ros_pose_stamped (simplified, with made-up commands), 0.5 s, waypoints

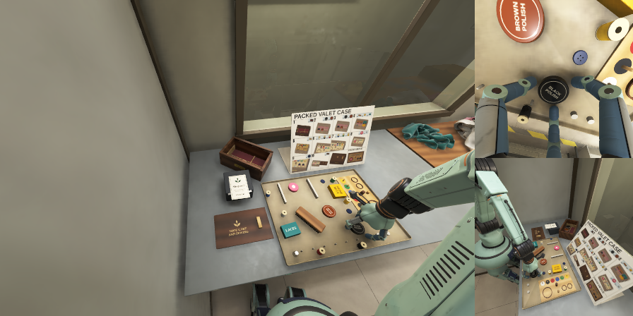R 302 -239 22, 0 0 -100, 13 -99 0, 63, tips 0 -40 147, 34 20 146, -34 20 147. Base. Camera 51 217 665, 66 6 -75, 9 -100 0
pose: {position: {x: 0.3021, y: -0.2388, z: 0.0215}, orientation: {x: -0.998, y: -0.065, z: 0.000, w: 0.002}}
gripper: {position: 0.0629}
thumb: {thumb_x: 0.0000, thumb_y: -0.0396, thumb_z: 0.1467}
index: {index_x: 0.0342, index_y: 0.0200, index_z: 0.1465}
middle: {middle_x: -0.0339, middle_y: 0.0198, middle_z: 0.1468}
base: {forward: 0.0000, left: 0.0000, turn_left: 0.000}

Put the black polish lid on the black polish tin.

pose: {position: {x: 0.3021, y: -0.2387, z: 0.0177}, orientation: {x: -0.998, y: -0.065, z: -0.001, w: 0.001}}
gripper: {position: 0.0534}
thumb: {thumb_x: 0.0000, thumb_y: -0.0346, thumb_z: 0.1468}
index: {index_x: 0.0304, index_y: 0.0170, index_z: 0.1465}
middle: {middle_x: -0.0298, middle_y: 0.0169, middle_z: 0.1465}
base: {forward: 0.0001, left: 0.0000, turn_left: 0.000}
